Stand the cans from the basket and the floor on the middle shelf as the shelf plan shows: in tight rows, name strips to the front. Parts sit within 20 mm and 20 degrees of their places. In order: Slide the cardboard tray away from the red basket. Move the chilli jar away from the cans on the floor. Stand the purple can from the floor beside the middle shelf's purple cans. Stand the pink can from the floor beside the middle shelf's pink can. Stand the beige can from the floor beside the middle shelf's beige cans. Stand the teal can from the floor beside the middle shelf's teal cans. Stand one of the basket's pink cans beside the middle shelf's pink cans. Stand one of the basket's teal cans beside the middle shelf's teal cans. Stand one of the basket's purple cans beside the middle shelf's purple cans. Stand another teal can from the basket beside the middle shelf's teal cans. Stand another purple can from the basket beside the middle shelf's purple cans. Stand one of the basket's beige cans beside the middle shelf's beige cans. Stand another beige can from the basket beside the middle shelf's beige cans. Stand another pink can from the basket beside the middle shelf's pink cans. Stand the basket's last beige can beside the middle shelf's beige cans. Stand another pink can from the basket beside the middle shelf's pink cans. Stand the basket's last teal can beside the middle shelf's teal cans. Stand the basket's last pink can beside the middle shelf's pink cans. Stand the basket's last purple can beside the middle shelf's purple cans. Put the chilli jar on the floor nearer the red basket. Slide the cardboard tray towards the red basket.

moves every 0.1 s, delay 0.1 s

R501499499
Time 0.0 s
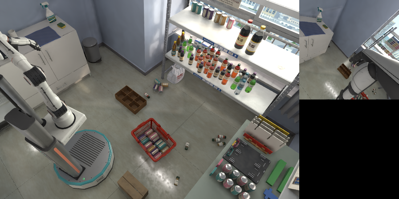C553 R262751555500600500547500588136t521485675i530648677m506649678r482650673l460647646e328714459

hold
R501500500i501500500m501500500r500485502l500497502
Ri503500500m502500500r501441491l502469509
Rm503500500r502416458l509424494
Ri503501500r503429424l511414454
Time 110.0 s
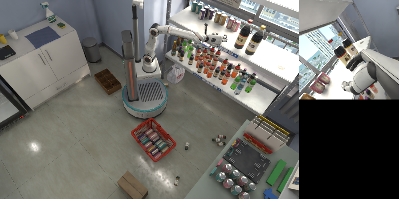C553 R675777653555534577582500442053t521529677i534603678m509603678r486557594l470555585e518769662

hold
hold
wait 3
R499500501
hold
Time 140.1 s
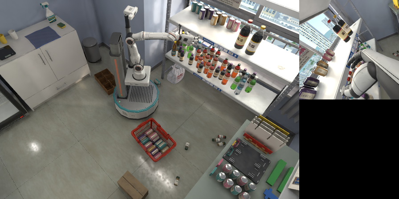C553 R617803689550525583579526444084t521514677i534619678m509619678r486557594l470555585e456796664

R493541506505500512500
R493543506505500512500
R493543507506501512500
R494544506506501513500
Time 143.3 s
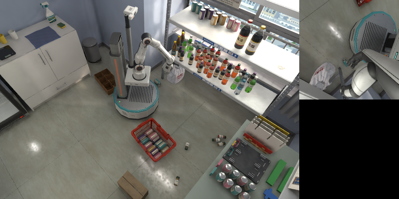C553 R572939707529559575451577459084t521514677i534619678m509619678r486557594l470555585e497798666

R500499500500500500500
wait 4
R501500500
hold
hold
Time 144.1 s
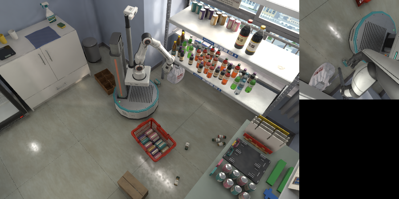C553 R572939707529559575451577458084t521514677i534619678m509619678r486557594l470555585e497798666

R499499500
hold
B500499503
B498497513
B496494527
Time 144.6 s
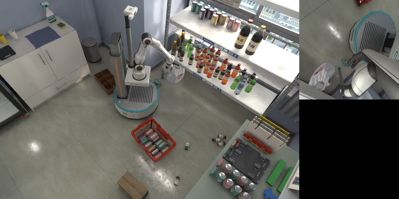C553 R571939709528559576452577458084t521514677i534619678m509619678r486557594l470555585e497798666

B494491541
B493489553
B492487561
B491485568
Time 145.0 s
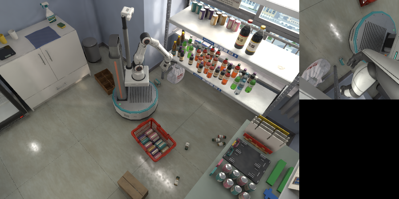C553 R560939721516559579459577451084t521514677i534619678m509619678r486557594l470555585e493798667

B491484572
B491484573
B491485569
B491486564
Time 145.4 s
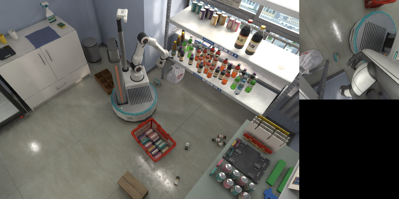C553 R541939735499559581471577443084t521514677i534619678m509619678r486557594l470555585e487798668

B493488555
B494491544
B496494531
B498497517
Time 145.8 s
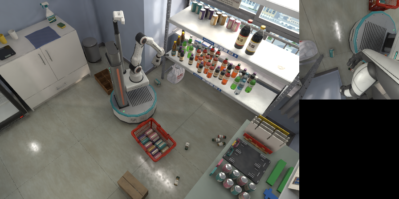C553 R527939741488559580479577440084t521514677i534619678m509619678r486557594l470555585e483798668

hold
hold
hold
R502505502499501501500
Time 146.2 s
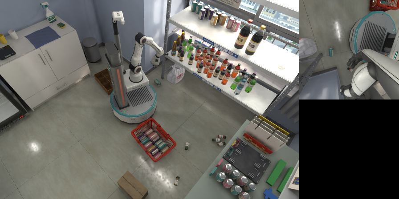C553 R526939742487559580479577439084t521514677i534619678m509619678r486557594l470555585e483798668

R503512504497503503500
R503521504495504506500
R502528503494504507500
R500533502493505508500
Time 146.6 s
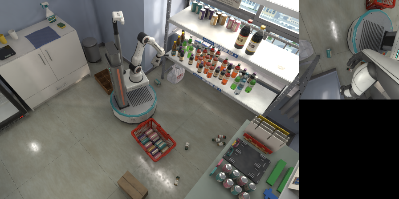C553 R528948743486564576470570436084t521514677i534619678m509619678r486557594l470555585e492802675

R498535500493506508500
R497536499492505507500
R495537498492505507500
R493537496492506507500
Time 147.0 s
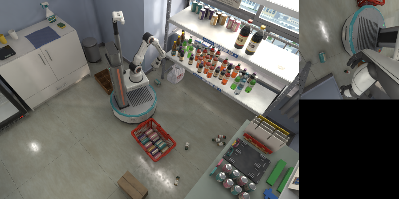C553 R526965743484570569457558431084t521514677i534619678m509619678r486557594l470555585e504811687

R492538495491506507500
R492537495491505507500
R491535494491505506500
R491535493491506505500
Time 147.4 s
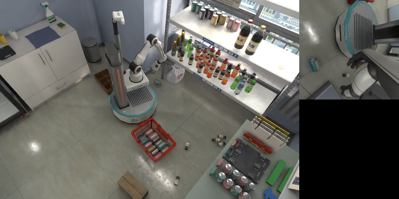C553 R522982741481577560445543428084t521514677i534619678m509619678r486557594l470555585e514824697

R491534493491506505500
R491533494491506505500
R492532495492506504500
R493531495492505504500
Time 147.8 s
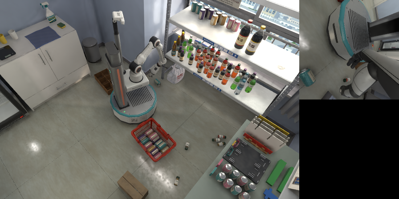C553 R519998738480584551436528429084t521514677i534619678m509619678r486557594l470555585e520837705

R494529496492505503500
R495527497492505502500
R497526498493505502500
R500524501494505501500
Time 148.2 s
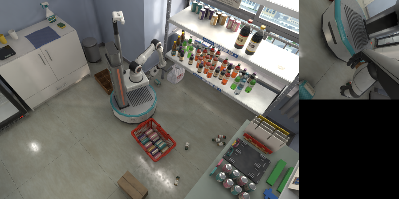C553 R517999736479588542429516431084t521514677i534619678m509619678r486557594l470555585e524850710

R502522504494505500500
R504519507495505499500
R507517509496505498500
R511515512498505498500
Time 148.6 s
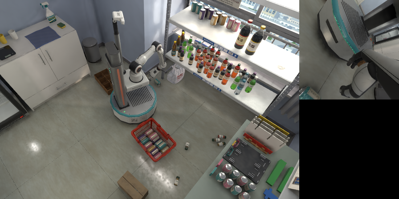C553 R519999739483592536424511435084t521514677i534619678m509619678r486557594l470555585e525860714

R514513515499504497500
R516511518500504496500
R518509520500503496500
R520507522501503496500
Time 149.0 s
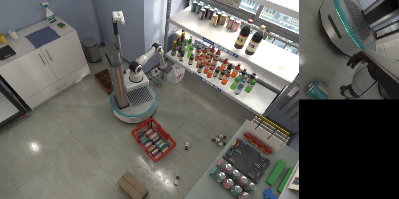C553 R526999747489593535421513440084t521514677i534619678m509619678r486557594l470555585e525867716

R521507523503502496500
R520509522503502496500
R518513519503501496500
R512524512
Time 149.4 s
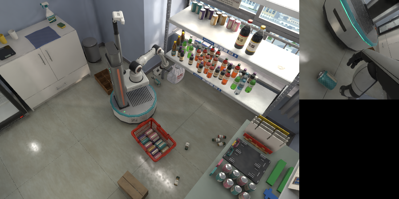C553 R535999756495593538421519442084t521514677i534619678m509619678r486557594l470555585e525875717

R506533505
R502531501
R501521501
R501511500
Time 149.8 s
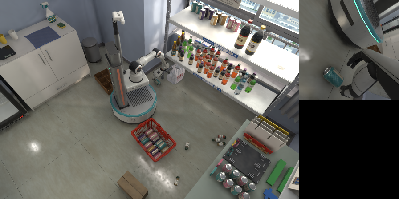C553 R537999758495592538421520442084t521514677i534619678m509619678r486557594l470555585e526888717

hold
R500499499501501499500
hold
hold
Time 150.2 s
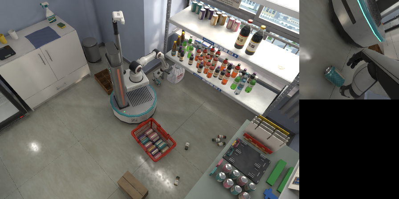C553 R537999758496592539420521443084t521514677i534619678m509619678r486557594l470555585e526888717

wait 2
R499499500
R499498501
hold
R500499500
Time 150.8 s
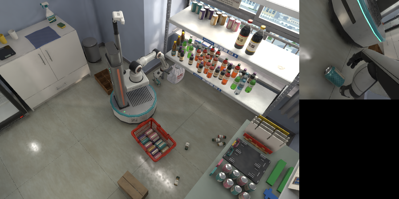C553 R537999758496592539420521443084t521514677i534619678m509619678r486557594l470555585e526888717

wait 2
R500509500
R501519501
R500528500
R501530501501500500500
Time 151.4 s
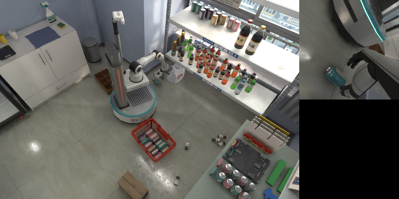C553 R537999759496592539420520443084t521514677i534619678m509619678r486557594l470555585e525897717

R501529501
R502526501
R502521501
R502517502
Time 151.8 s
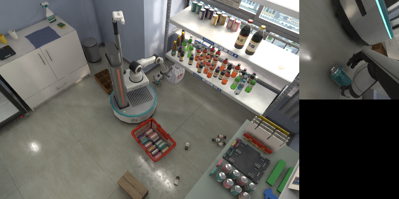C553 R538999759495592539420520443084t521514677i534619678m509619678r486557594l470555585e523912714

R503513502
R502511501t500504500i500497500m500497500
R502510501t500509500i500491500m500492500
R502508502t500513500i500488500m500488500
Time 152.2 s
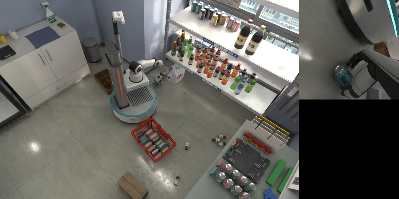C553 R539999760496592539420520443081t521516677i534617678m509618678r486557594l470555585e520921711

R501504501t500511500i500488500m500488500
Rt500498500i500489500m500489500
Rt501505499i499499499m500499499r500500499l500500499
Rt502519497i499496499m500496498r500500496l501500496
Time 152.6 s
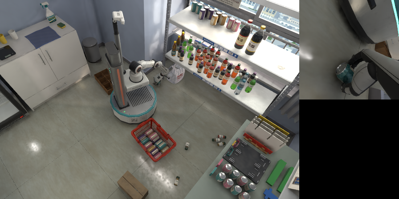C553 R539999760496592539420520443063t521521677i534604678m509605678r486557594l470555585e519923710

Rt503534493i498493498m500493497
Rt502530494i499488498m500489497r500500496l501501496
Rt501531493i499483497m500484496r500500496l501501496
Rt501529494i499482497r500500496
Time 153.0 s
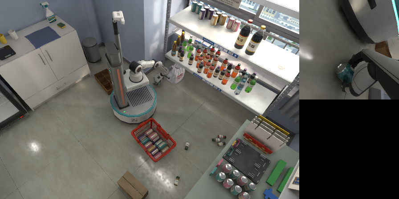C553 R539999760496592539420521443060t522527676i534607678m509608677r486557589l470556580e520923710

Rt501530494r500501496l500501497
Rr500501496l500501497
R500498500
R499492499i498484497r499501496l500501497
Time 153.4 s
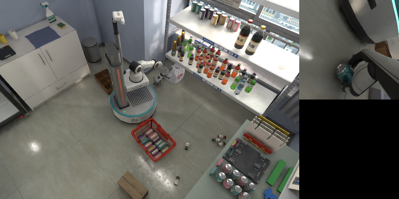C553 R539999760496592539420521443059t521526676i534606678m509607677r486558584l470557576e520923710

R498485498
R498478499
R497473498t502531493r500502498l500501498
R496463497
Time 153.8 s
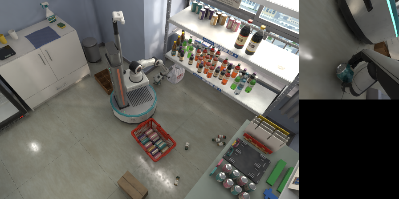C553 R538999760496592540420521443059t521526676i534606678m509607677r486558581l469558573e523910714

R496455497
R497448498
R497445498
R496445497
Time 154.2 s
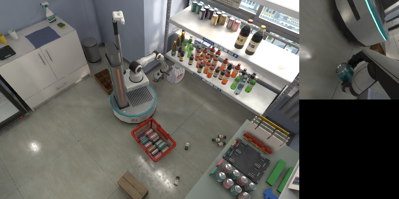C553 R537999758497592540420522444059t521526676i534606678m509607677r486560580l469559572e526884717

R494452495499499502500
R488463491497497503500
R483474486496496503500
R479480484496494503500
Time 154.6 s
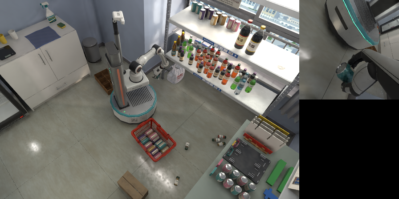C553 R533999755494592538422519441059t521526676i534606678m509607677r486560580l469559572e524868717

R479480485496493502500
R481479486496491502500
R483479488497489501500
R485478490497488501500
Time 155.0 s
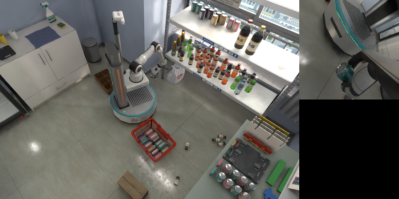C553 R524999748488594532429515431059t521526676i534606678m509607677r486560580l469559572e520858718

R487476493497488500500
R489475496498488499500
R491473497498487499500
R493472499499486498500
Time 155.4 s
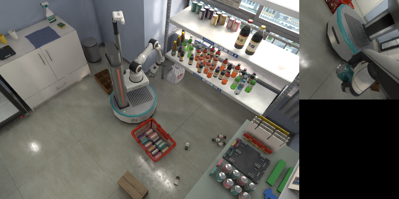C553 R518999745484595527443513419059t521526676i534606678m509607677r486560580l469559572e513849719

R495471501499486498500
R496470502499486497500
R497469504500486497500
R498467506500486496500
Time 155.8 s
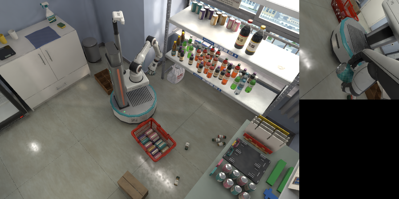C553 R515995745482596523462515409059t521526676i534606678m509607677r486560580l469559572e505838718

R499466507501486496500
R499465508501486495500
R500465508501486495500
R500463510501486494500
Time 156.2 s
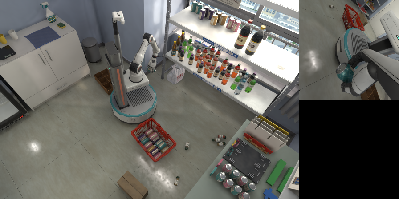C553 R515981748484596521484518403059t521526676i534606678m509607677r486560580l469559572e496827714

R501461510502486494500
R500460510502487494500
R500459511502487493500
R500457512503487493500
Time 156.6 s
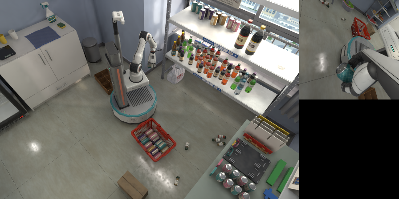C553 R515964753489597521506522403059t521526676i534606678m509607677r486560580l469559572e487816707

R499455511503487493500
R499454510504487492500
R499454510504487492500
R498453509504488492500
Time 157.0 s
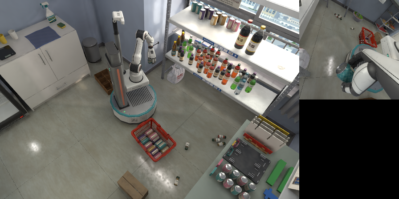C553 R516945758495597525529525408059t521526676i534606678m509607677r486560580l469559572e478806695

R497452509504488491500
R497450507505488491500
R497450506505489491500
R496449504506490491500
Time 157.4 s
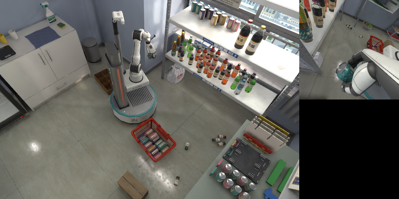C553 R515923762503595532549526417059t521526676i534606678m509607677r486560580l469559572e471799680

R495448503506490491500
R495447500506490491500
R495447499506490491500
R495448496507491491500
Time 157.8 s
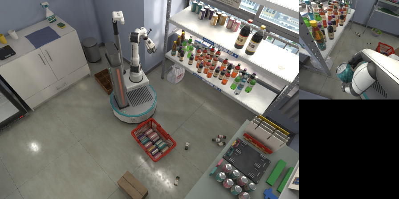C553 R513901763510591541565525428059t521526676i534606678m509607677r486560580l469559572e466795662

R494448494508491490500
R494450491507492490500
R494451489507493491500
R495454487507493491500
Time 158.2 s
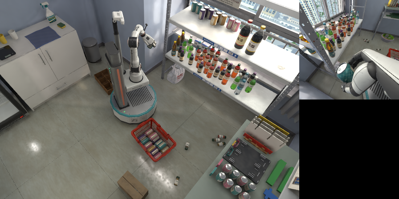C553 R511878761517583552577522441059t521526676i534606678m509607677r486560580l469559572e464795641

R496458486507493491500
R497470487505495494500
R498481491503497496500
R499491496
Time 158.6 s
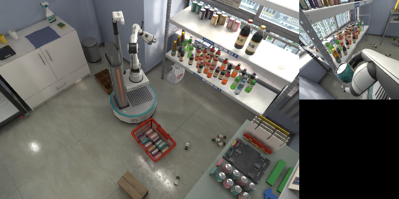C553 R509862756520576561585517450059t520526676i534606678m509607677r486560580l469559572e464798627

hold
hold
hold
hold
